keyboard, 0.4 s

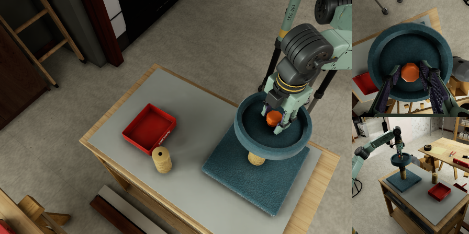R 213 613 369, 0 100 0, 54 0 -84, 47. Camera 922, -7 85 53, 100 8 0

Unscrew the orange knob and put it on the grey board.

> x40
